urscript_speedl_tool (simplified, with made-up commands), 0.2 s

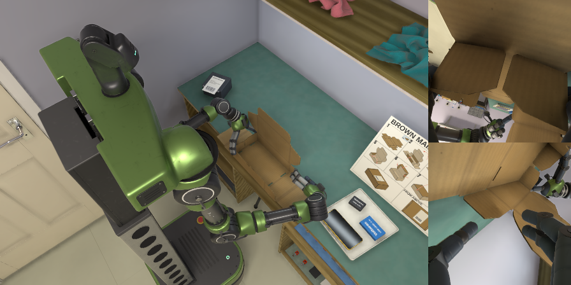R 233 1285 691, -29 34 89, -75 -66 1, 59, tips 0 -39 146, 12 38 146, -12 38 147. L 16 1322 887, 25 74 -63, 79 22 57, 126, tips 0 90 135, 12 -83 140, -12 -85 140. Base. Camera 2121, -9 82 57, 99 11 0

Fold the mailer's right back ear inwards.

right: speedl(in_tool([-0.003, 0.003, 0.004, 0.00, 0.00, 0.00]), a=5)
right: rq_move(133)
right: set_thumb([0.000, 0.000, 0.000])
right: set_index([0.000, 0.000, 0.000])
right: set_middle([0.000, 0.000, 0.000])
left: speedl(in_tool([0.000, 0.000, 0.000, 0.00, 0.00, 0.00]), a=5)
left: rq_move(0)
left: set_thumb([0.000, 0.000, 0.000])
left: set_index([0.000, 0.000, 0.000])
left: set_middle([0.000, 0.000, 0.000])
set_base([0.000, 0.000, 0.00])
